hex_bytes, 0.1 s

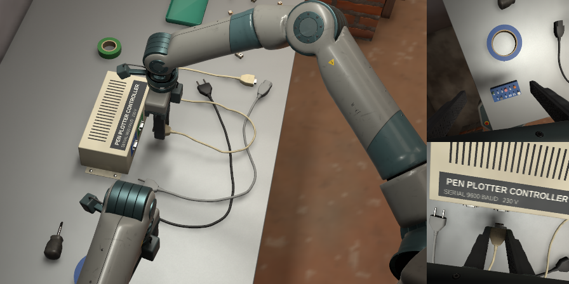R -49 1360 1017, 0 100 0, 20 0 98, 30. L -79 1238 576, 0 100 0, 36 0 93, 128. Camera 2291, 4 81 58, 100 -5 0

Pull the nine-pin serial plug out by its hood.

7F5803844800800800DBF800800800800800800000
